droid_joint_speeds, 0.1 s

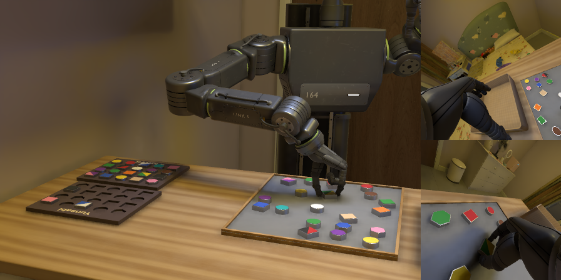R joints 70 47 -81 103 101 -59 -46, 461 -96 22, 0 0 -100, -6 100 0, 18, tips 13 18 105, 13 61 106, 5 36 62, -8 34 55, -18 33 50. L joints 145 24 -115 95 106 -72 65, 510 56 373, 0 0 -100, -100 0 0, 81, tips 13 10 103, 18 -89 104, 3 -90 105, -11 -90 102, -24 -88 86. Torso joints 619. Base. Camera 1631 -426 415, -97 5 -23, 5 100 1

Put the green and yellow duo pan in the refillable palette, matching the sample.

[0.00, 0.00, 0.00, 0.00, 0.00, 0.00, 0.00, 0.86, 0.000, 0.021, 0.001, 0.001, -0.037, 0.002, 0.000, 0.000, 0.000, 0.000, 0.000, 0.000, 0.000, 0.000, 0.000, 0.00, 0.00, 0.00, 0.00, 0.00, 0.00, 0.00, 0.00, 0.000, 0.000, 0.000, 0.000, 0.000, 0.000, 0.000, 0.000, 0.000, 0.000, 0.000, 0.000, 0.000, 0.000, 0.000, 0.000, 0.000, 0.000, 0.00]
